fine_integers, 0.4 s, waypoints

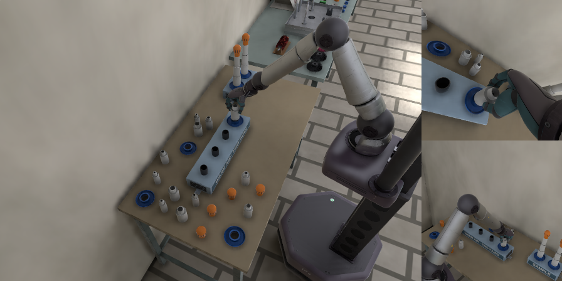R 619 62 892, -1 0 -100, 100 7 -1, 32, tips 17 22 124, 25 70 125, 8 69 125, -11 43 56, -22 42 51. Base. Camera 15 886 1884, 44 -47 -77, -77 -64 -6
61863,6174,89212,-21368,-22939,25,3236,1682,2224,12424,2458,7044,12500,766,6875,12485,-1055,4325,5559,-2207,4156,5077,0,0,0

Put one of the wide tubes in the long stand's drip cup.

61832,6152,88087,-21363,-22932,-8,1763,2197,6751,10406,2101,4655,11698,570,4703,11556,-1078,4360,5534,-2132,4070,5142,0,0,0
